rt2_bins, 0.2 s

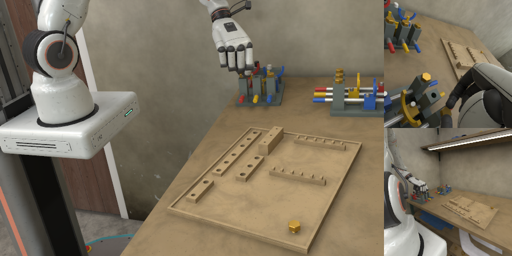R 456 399 98, 1 -1 -100, 59 -80 1, 4, tips 24 46 155, 25 82 157, 9 62 94, -14 58 84, -31 58 76. Base. Camera 798 -847 541, -36 83 -42, 93 34 -13

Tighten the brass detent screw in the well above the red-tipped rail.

0 127 128 128 128 128 58 255 128 128 128 128 128 128 128 129 126 128 128 126 128 129 126 128 128 128
